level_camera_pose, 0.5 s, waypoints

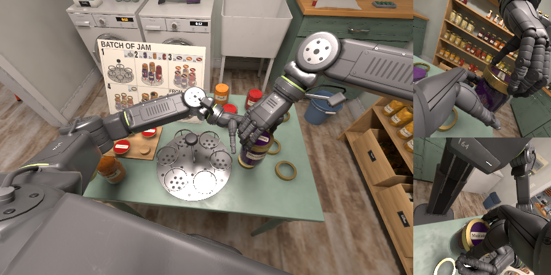R 131 358 246, 0 100 -1, -84 -1 -54, 66, tips 12 -1 106, 18 77 106, 3 78 106, -11 74 103, -24 76 91. L 119 413 262, 36 34 -87, -92 1 -38, 81, tips 13 11 103, 18 -87 105, 3 -89 105, -11 -90 102, -24 -87 86. Base. Camera 601, 0 82 57, 100 0 0
R533589312500600499416499446066t500500500i500500500m500500500r500500500l500500500 L530603316536534413408501462081t500500500i500500500m500500500r500500500l500500500 B500500500

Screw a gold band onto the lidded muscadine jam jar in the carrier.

R531588313500600499420500440051t500541497i499479500m501482497r502493500 L530603315536534413408501462080i501498499l500498500
